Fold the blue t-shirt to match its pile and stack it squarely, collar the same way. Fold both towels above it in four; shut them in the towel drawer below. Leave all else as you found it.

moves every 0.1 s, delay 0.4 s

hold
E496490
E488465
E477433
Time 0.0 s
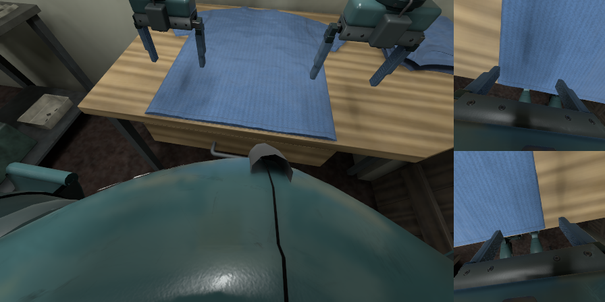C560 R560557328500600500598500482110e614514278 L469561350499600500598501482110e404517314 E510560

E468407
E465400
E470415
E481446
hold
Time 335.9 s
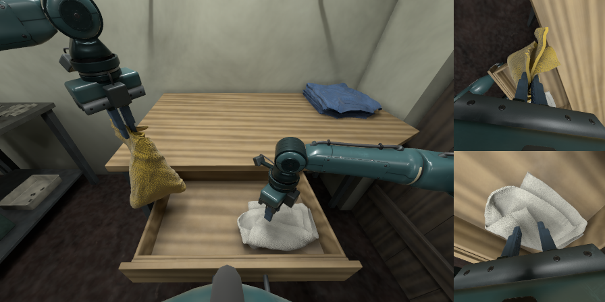C538 R532612320499600499567501574033e603549295 L444551334500600509564493577007e388508280 E500538

R498502500e498500501
R500500500500500500500
R500500500
hold
hold
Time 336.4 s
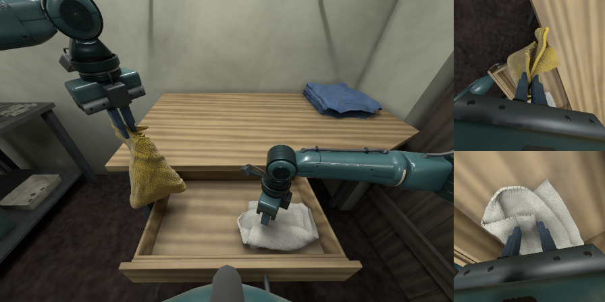C538 R529616320499600500545500590033e600550298 L444551334500600509564493577007e388508280 E500538

R500505500
R500511500
R501514500
R500513500500500499500
R500513500
R500512500
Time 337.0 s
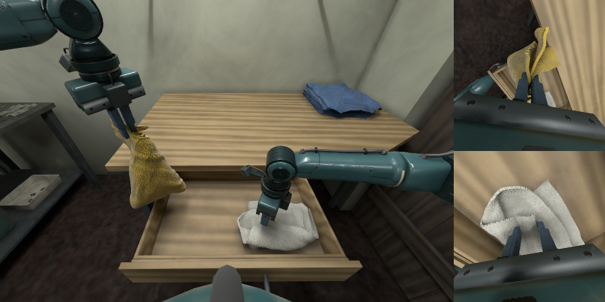C538 R529618321500600500545500589033e599550298 L444551334500600509564493577007e388508280 E500538

R501508500
hold
hold
hold
hold
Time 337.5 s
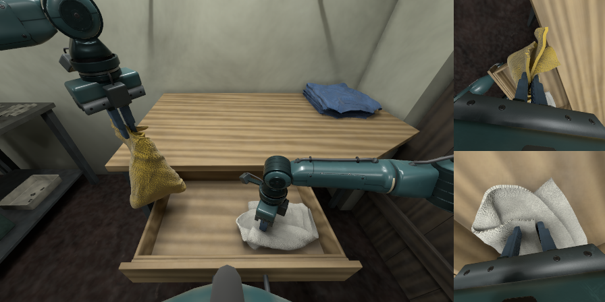C538 R529624321501600500545500589033e598554298 L444551334500600509564493577007e388508280 E500538

hold
hold
hold
hold
hold
R500502500
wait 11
R500501499500500500495
hold
R500501498500500500496
R499501498
R499501498500500500496
R499501497
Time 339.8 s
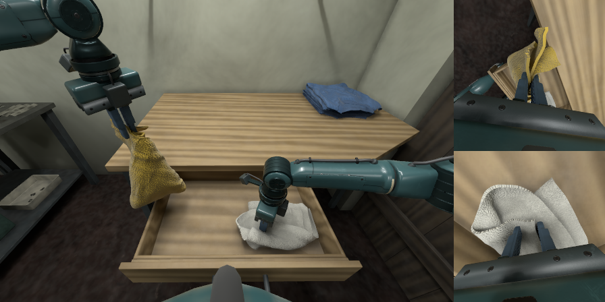C538 R529625320500600500545500589028e598554298 L444551334500600509564493577007e388508280 E500538

R499501497500500500495
R499502497
R499501498500500500496
R499501497
R499501497500500500497
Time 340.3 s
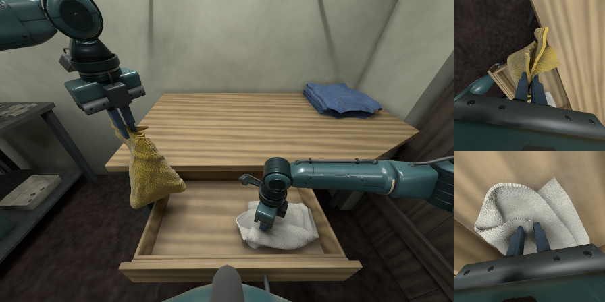C538 R529625320500600500545500589020e598554298 L444551334500600509564493577007e388508280 E500538

hold
R499501497500500499495
hold
R499502498500500500500
hold
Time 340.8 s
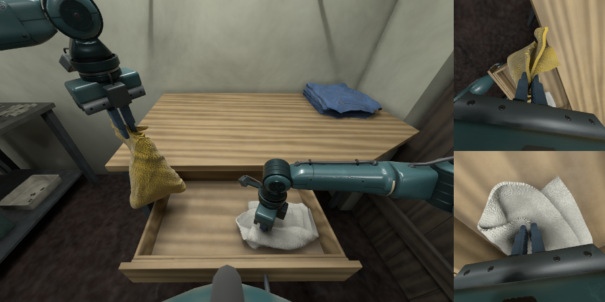C538 R528625318500600500545500589008e598555298 L444551334500600509564493577007e388508280 E500538

R500501498
hold
R500501499
hold
hold
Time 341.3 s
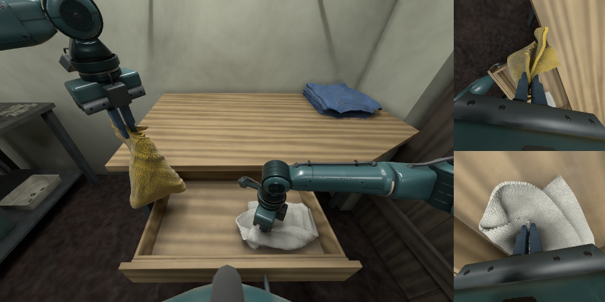C538 R528625318500600500545500589004e598555298 L444551334500600509564493577007e388508280 E500538

R501495501
R502489503
R503487504
R503486505
R504486506
R504487505
R502492503
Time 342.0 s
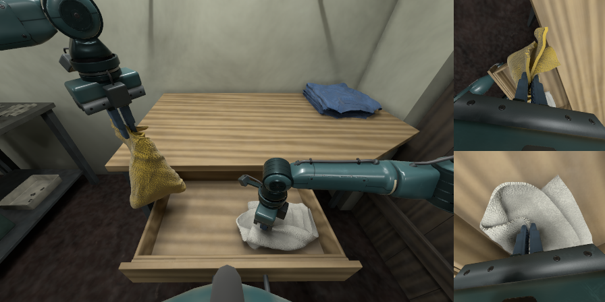C538 R528623318500600500545500589004e598554298 L444551334500600509564493577007e388508280 E500538

hold
hold
hold
hold
hold
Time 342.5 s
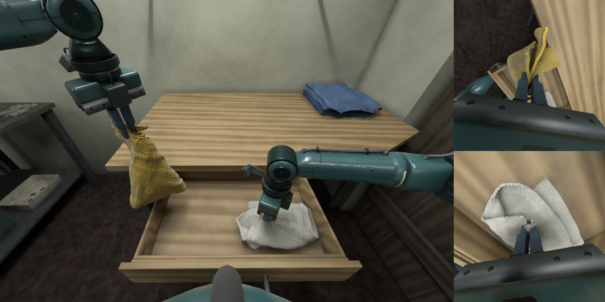C538 R530616320500600500545500589004e600551297 L444551334500600509564493577007e388508280 E500538

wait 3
R503499504500505501500
R507497508500510501500
R509496510500512502500
R509496511500512502500
R509496511499512502500
R509496511499512502500
R509496511500512502500
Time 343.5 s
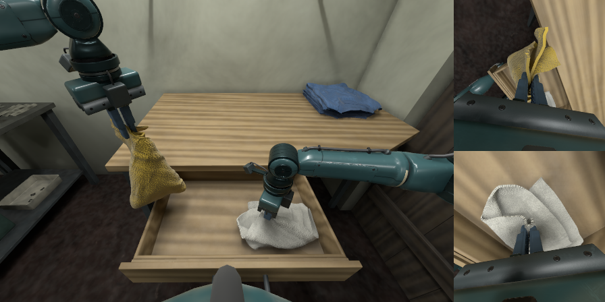C538 R531616322499600500551501586004e601551297 L444551334500600509564493577007e388508280 E500538

R509496510500512501500
R510498509499513502500
R512499507499513503500
R513501506499514503500
R512501506499514503500e508498493
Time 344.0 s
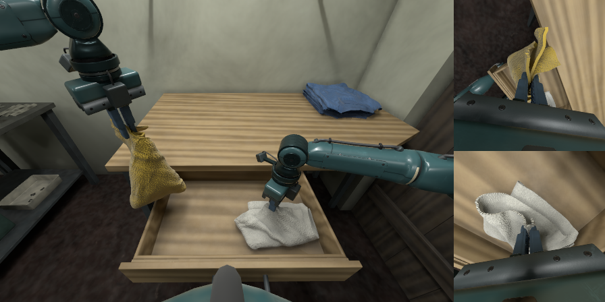C538 R536613328495600500568503573004e604550294 L444551334500600509564493577007e388508280 E500538

R512501507499514503500
R513500507499513503500
R513500507498513503500
R513501506498514503500
R512503503498513503500
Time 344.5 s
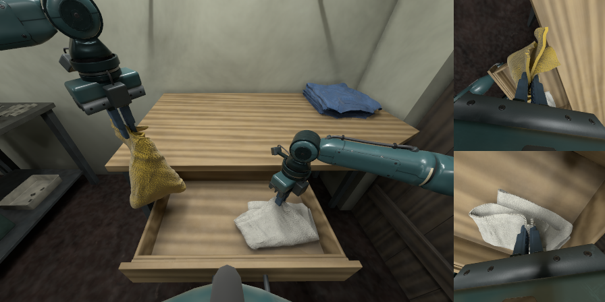C538 R542613331491600499583508554004e608550291 L444551334500600509564493577007e388508280 E500538

R511504500498511503500
R510504498498510503500
R510505498498511503500
R510505498498511504500
R510505499498511504500
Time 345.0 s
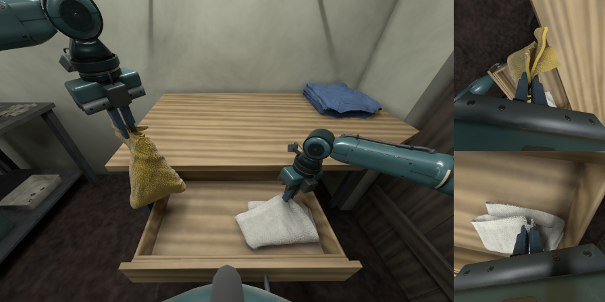C538 R549614334485599499594514532004e613550286 L444551334500600509564493577007e388508280 E500538

R510504499498510504500
R510504499498510503500
R507503499
hold
hold
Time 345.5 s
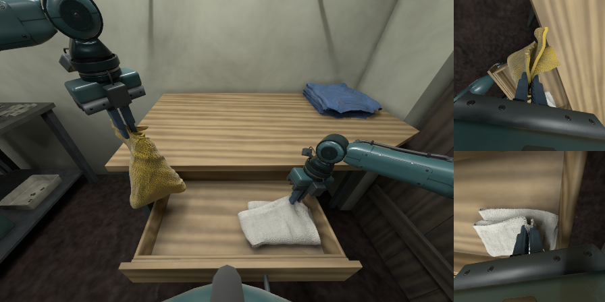C538 R554616333479598499597521513005e617552281 L444551334500600509564493577007e388508280 E500538

hold
R499502498500502500500
R499505497499503500500
R500507496499503499500
R500507497500502499510
R499504498500501500504
